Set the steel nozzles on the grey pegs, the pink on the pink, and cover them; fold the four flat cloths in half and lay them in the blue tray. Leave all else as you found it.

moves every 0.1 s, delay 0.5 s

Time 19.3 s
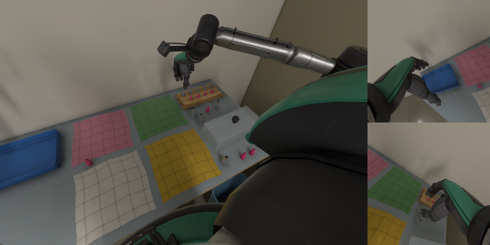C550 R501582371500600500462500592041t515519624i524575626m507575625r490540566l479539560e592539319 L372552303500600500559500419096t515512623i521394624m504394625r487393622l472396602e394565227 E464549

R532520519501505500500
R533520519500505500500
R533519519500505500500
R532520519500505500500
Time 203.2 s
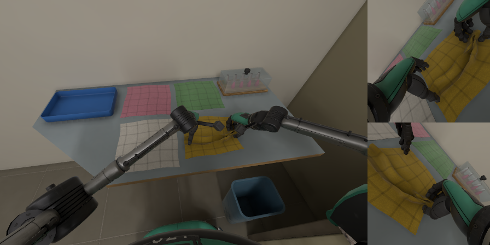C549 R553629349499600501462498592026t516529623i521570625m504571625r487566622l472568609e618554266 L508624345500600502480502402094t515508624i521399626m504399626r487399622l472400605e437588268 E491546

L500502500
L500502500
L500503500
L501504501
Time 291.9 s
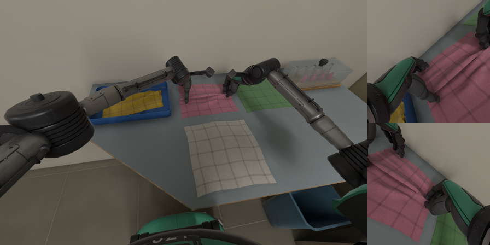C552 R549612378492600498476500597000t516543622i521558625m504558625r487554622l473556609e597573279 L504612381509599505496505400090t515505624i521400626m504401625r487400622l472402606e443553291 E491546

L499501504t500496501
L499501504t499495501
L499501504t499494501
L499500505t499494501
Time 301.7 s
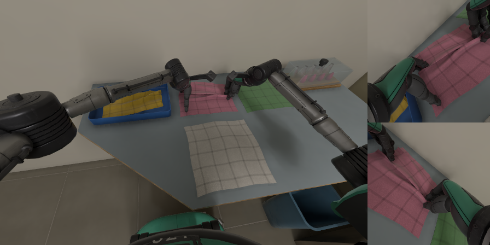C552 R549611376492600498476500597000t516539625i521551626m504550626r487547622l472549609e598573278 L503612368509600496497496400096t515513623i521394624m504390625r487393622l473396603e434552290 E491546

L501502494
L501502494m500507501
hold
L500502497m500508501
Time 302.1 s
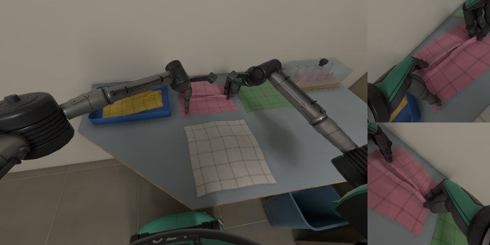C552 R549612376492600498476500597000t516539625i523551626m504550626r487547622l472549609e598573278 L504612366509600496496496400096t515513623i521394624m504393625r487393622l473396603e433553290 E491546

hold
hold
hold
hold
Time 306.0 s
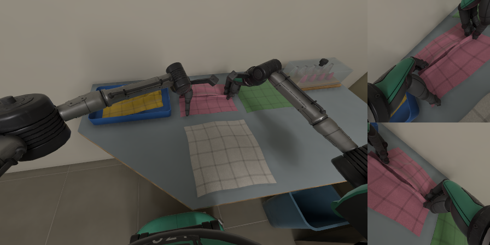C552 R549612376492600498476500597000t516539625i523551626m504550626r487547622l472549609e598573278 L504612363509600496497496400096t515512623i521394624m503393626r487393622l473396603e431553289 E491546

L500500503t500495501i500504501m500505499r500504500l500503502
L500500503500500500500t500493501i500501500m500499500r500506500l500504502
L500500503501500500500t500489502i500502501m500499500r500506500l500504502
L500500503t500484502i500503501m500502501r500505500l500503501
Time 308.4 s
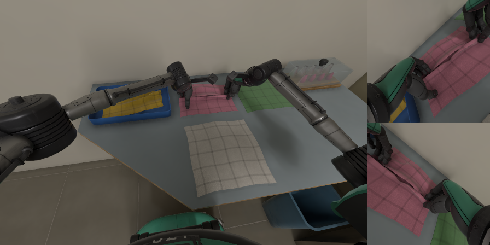C552 R549612376492600498476500597000t516539625i523551626m504550626r487547622l472549609e598573278 L504612368508600500496500400054t515488624i521419625m504420626r487419622l473416611e434553289 E491546

L500500503t500496500i500503500
Lt500496500
Lt500499500r500501500
Lt500494499i500504499m500502499r500507500
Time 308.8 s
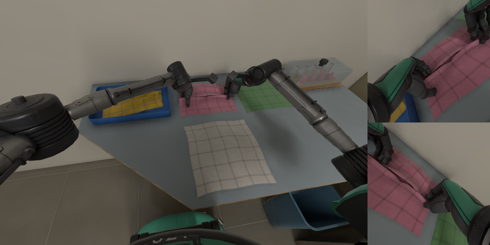C552 R549612376492600498476500597000t516539625i523551626m504550626r487547622l472549609e598573278 L505612370508600500496501400043t515484624i521426625m504426625r487426622l472410609e435553290 E491546

Lt501488498i500508499m500504499
Lt501484496i500510498m500506499l501501500
Lt501489497r500503500
Lt500497500i500503500m500503500r500504500
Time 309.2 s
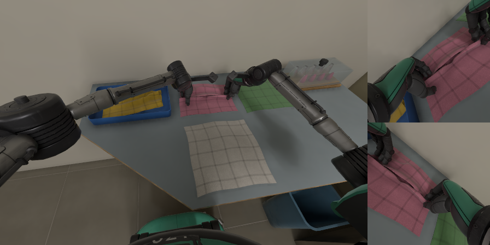C552 R549612376492600498476500597000t516539625i523551626m504550626r487547622l472549609e598573278 L505612371508600500496501400035t515479624i521430625m504430625r487429622l472410609e436553290 E491546

Lt499503502i500500501r500504500l500501500
L500500499t499504502i500499501l500502501
Lt499505501i500497500m500499500r500498500l499504501e498497501
L500500498t499505501i500495501m500498501r500495500l500512501
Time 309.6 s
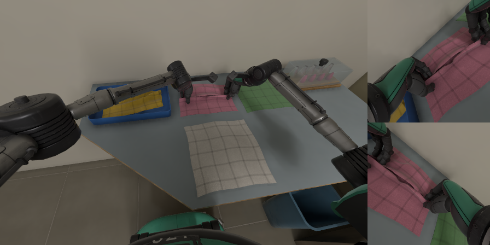C552 R549612376492600498476500597000t516539625i523551626m504550626r487547622l472549609e598573278 L505612371508600500496501400018t516468622i521437624m504434624r487435622l472410609e436553290 E491546

L500499498t499505501i500495501m500497501r500494500l500517500
L500499497t500502501i500498501m500499501r500500499l500498499
L501500497t501494499i500503499m500501500r500505500l500497499
Lt501486497i500507498m500504499r500505500l501502499
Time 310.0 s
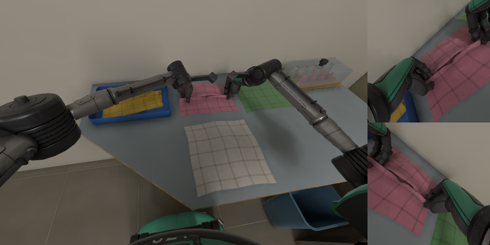C552 R549612376492600498476500597000t516539625i523551626m504550626r487547622l472549609e598573278 L505612371508600500496501400014t516467623i521439624m504436624r487439622l472412609e436553290 E491546

Lt500501500i501500500m500501500r500499500l501502499
Lt500499500i500501500m500501500r500502500l500505500
Lt499505502i500499501m500501500r500498500
Lt500498500r500503500l500508500
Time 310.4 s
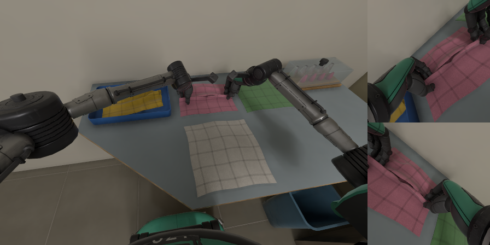C552 R549611376492600498476500597000t516539625i523551626m504550626r487547622l472549609e598573278 L505612370508600500496501400022t515472624i521435625m504434625r487436621l472421610e435553290 E491546

Lt501491497i500504499m500503499l500512500
Lt502485495i500508498m500505499r500504500l500512500
Lt501488496
hold
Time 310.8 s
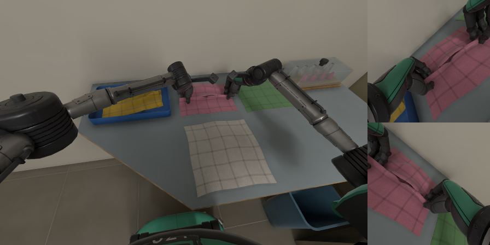C552 R549611376492600498476500597000t516539625i523551626m504550626r487547622l472549609e598573278 L505612369508600500496501400014t515466623i521438625m504436625r487439622l472425609e435553290 E491546

L500500501t500495498m500502499r500501500l500502500
Lt500494498i499505498m500502499r500502500l500502500
L500499502
Lm500502500
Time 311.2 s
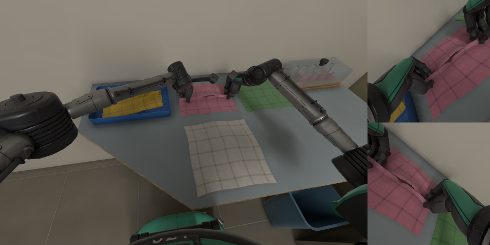C552 R549611376492600498476500597000t516539625i523551626m504550626r487547622l472549609e598573278 L505612369508600500496501400000t516457621i521443624m504440624r487442622l472438609e435553290 E491546

Ll500501500
L499500500
Lt501494498i500506498r500501500
hold
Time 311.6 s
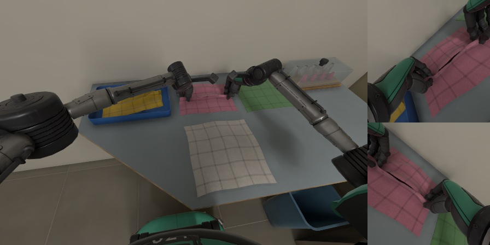C552 R549611376492600498476500597000t516539625i523551626m504550626r487547622l472549609e598573278 L505612370508600500496501400000t516456621i521442624m504442624r487443622l472441609e435553290 E491546

hold
Lt500493498i500507498m500502500l501501500
Rt501527489i496486494m500493496 Lt501488495i500510497m500503499
Rt502529487i496484493m500492496 Lt501486494i499512496m500504498r500501500
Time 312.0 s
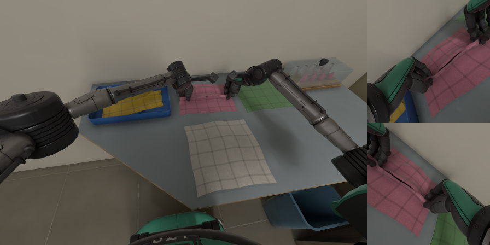C552 R549611376492600498476500597000t516539625i523551626m504550626r487547622l472549609e598573278 L505612370508600500496501400000t516456621i520442624m504443624r488444622l472442609e435553290 E491546

Rt502529487 Lt501485493m500505498l500501500
R501501500t503529487 Lr500501500
Li500513496r500501500l500501500
Lt502484493i500513495l500501500
Lr500501500
R501500500 Li499513495m500505498r500501500l500501500
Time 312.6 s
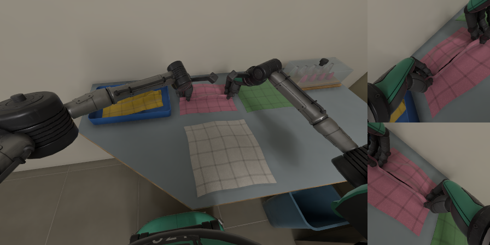C552 R549611375492600498476500597000t515540625i521552626m503550626r487547622l472549609e598573278 L505612370509600500496501400000t516455621i521442625m504444624r488445622l473443609e435553290 E491546

R501499500 L500499500
R500498500 L500497500
R500496500 L500496500i499514495r500501500l500501500
R500495500 L500494500
R500493500 L500493500t502483492
R500492500 L500492500
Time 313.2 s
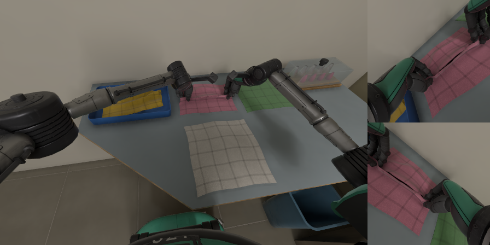C552 R549611375492600498476500597000t516541625i525551626m503550626r487547622l472549609e598572278 L505612370508600500496501400000t516455622i521442625m504445624r488447622l472445609e435552290 E491546

R500490500 L500492500
R500490500e503494501 L500490499
R499488500 L500489499
R499487500 L501487500
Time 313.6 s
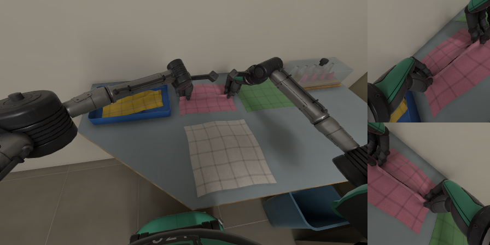C552 R549610375492600498476500597000t516541625i525551626m503550626r487547622l472549609e598572278 L504610370508600500496501400000t516455622i520442625m504446624r488448622l472446609e435552290 E491546

R500488500 L501488500
R500488500 L500487500
R500489500 L499489500
R500493500
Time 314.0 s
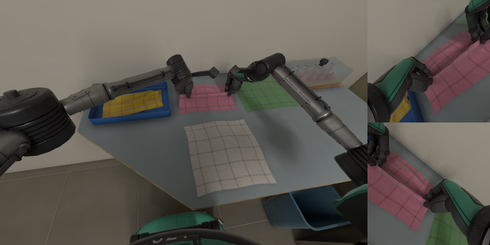C552 R550607375492600498476500597000t516541625i525551626m503550626r487547622l472549609e599571278 L504607370508600500496501400000t516455622i520442625m504446624r488448622l472446609e434551290 E491546

hold
hold
hold
hold
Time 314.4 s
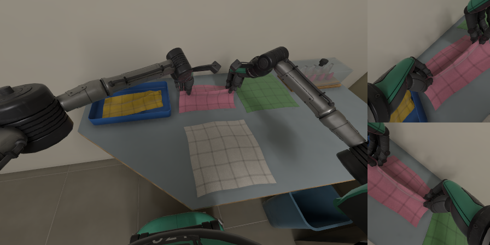C552 R549602375492600498476500597000t516541625i525551626m503550626r487547622l472549609e599569279 L505602370508600500496501400000t516455622i520442625m504446624r488448622l472446609e434549291 E491546

R500493499 L500493499
R500487499 L500487499
R500480500 L500480499
R500478500 L500478499
R500475500 L500475499e496487502
R500474499 L499474498e496486502
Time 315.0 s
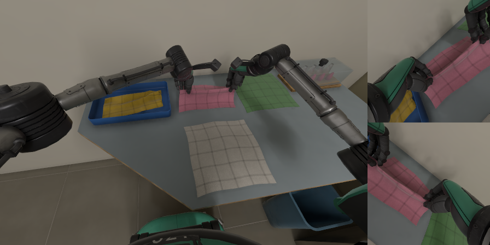C552 R549601376492600498476500597000t516541625i525551626m503550626r487547622l472549609e599569280 L504601370508600500496501400000t516455622i520442625m504446624r488448622l472446609e433548291 E491546

R499472499500500501500 L500472498e497486502
R500471499 L500471499e499487502
R500471500 L500471499e499488501
R500471500 L500470499e499487501
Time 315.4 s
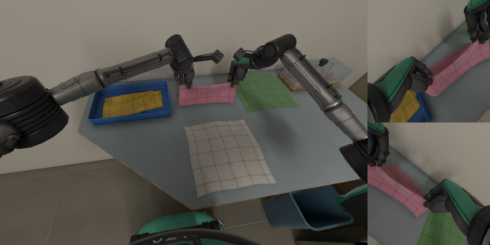C552 R550592375492600498476500597000t516541625i525551626m503550626r487547622l472549609e600566281 L505592370509600500496501400000t516455622i520442625m504446624r488448622l472446609e432545292 E491546

R499471500 L500472498e500487501
R500473499 L500473498e500487501
R500474500 L500474499
R500477500 L500477499
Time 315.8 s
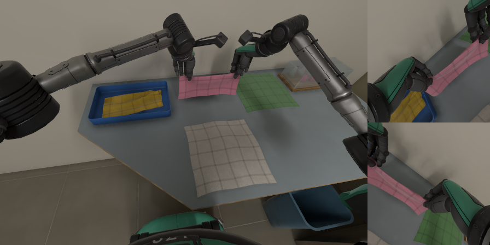C552 R550580375491600498476499597000t516541625i525551626m503550626r487547622l472549609e600563284 L504581369509600500497501400000t516455622i520442625m504446624r488448622l472446609e431539292 E491546

R500480500 L500480499
R500483499 L500483499
R500490499 L500490500
R500496500
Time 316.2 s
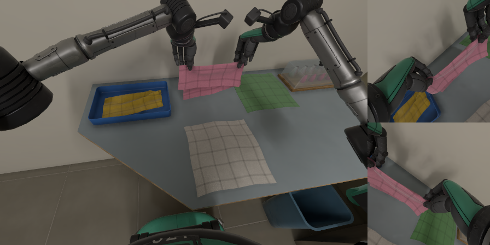C552 R550569375491600498476499597000t516541625i525551626m503550626r487547622l472549609e599559287 L504570369509600501496501400000t516455622i520442625m504446624r488448622l472446609e431534293 E491546

hold
hold
hold
L499499499
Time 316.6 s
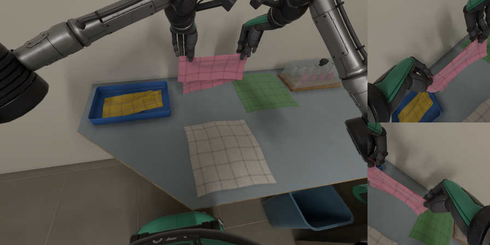C552 R550563375491600498476500597000t516541625i525551626m503550626r487547622l472549609e598557289 L505564368509600500496501400000t516455622i520442625m504446624r488448622l472446609e432531293 E491546

hold
hold
hold
Rt502529487
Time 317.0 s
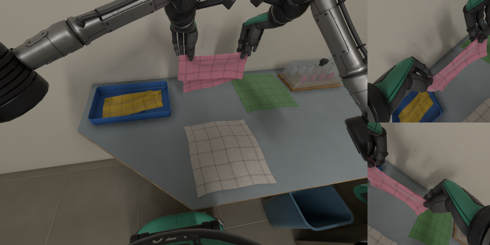C552 R550563375491600498476500597000t516541625i525551626m503550626r487547622l472549609e598557289 L505563368509600500496501400000t516455622i520442625m504446624r488448622l472446609e432531293 E491546

hold
hold
Rm502492496
hold
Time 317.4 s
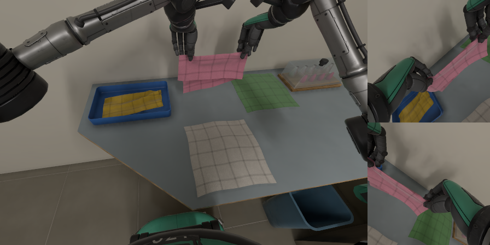C552 R550563375491600498476500597000t516541625i525551626m503550626r487547622l472549609e598557290 L504563368509600500496501400000t516455622i520442625m504446624r488448622l472446609e432531293 E491546

hold
hold
hold
hold
